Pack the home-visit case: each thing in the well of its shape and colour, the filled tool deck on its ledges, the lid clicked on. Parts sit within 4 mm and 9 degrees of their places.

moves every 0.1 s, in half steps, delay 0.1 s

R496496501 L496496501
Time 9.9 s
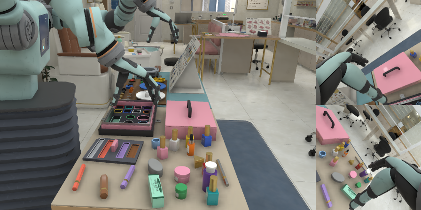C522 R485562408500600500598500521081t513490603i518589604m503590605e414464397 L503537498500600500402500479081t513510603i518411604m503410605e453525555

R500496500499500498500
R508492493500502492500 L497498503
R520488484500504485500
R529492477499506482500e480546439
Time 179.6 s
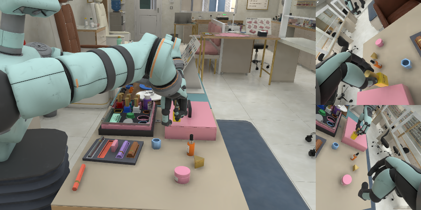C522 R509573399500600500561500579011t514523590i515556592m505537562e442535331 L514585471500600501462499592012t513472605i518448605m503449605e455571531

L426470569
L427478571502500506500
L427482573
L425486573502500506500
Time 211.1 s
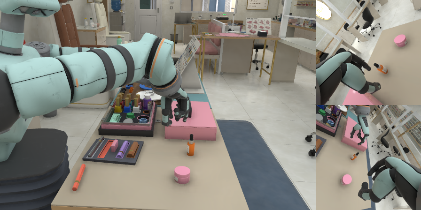C522 R509574399500600500562500579011t514523590i515556592m505537562e442535331 L518593453502600497417503555023t513486604i513436606m505464562e457560529

L532516468504488499500
L516520483501494498500
L507512494
hold
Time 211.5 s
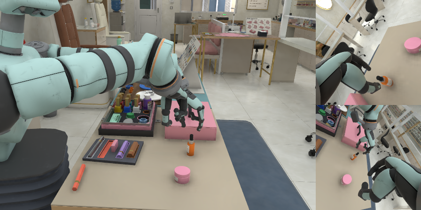C522 R509574399500600500562500579011t514523590i515556592m505537562e442535331 L526597445500600500412500547023t513486604i513436606m505464562e460560515

hold
hold
hold
hold
L495496504
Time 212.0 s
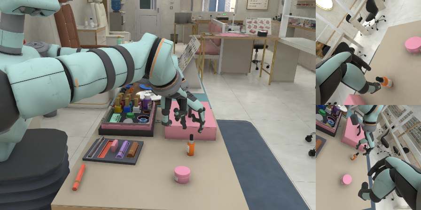C522 R509573399500600500562500579011t514523590i515556592m505537562e442535331 L527597445500600500412500547023t513486604i513436606m505464562e460560514

hold
hold
hold
L498508501t500495500i500506500
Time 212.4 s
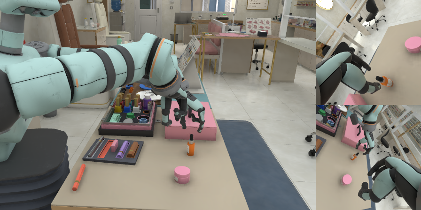C522 R509573399500600500562500579011t514523590i515556592m505537562e442535331 L526597445500600500412500547023t513486604i513436606m505464562e460560515

L496518501
L497524503t500495500i500506500
L497524503t500496500i500507500
L497520503t500496500i500506500
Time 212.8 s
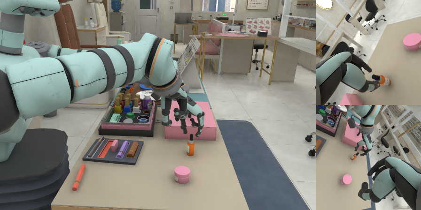C522 R509574399500600500562500579011t514523590i515556592m505537562e442535331 L527602445500600500412500547015t513481605i513442606m505464562e460562515

L496514501t500496500i500507500
L498506501t499496500i500507500
Lt499496500i500507500
Lt500495500i501507499
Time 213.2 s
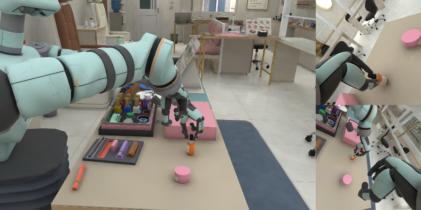C522 R509573399500600500561500579011t514523590i515556592m505537562e442535331 L527605445500600500412500547007t513477605i513451606m505464562e459565515

Lt500495500i501507499
Lt500499499i500503499
Lt500494498i501508497
Lt501489496i502513495m500500498
